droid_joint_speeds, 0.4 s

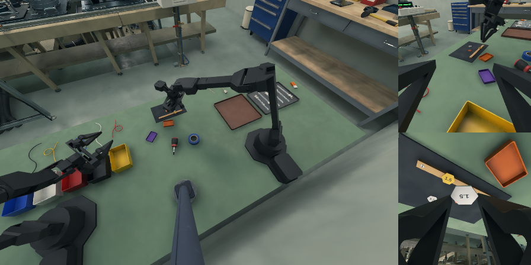R joints 47 28 82 -2 48 9, 440 -74 67, 27 24 -93, -64 77 2, 30. L joints 27 -18 161 144 46 15, 308 243 152, 58 -79 -20, -81 -58 -10, 66. Camera -97 -25 653, 48 -19 -85, -37 -93 0

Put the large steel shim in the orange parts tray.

[0.34, 0.19, -0.35, -0.56, 0.44, 1.78, 0.70, 0.00, 0.00, 0.00, 0.00, 0.00, 0.00, 0.00]
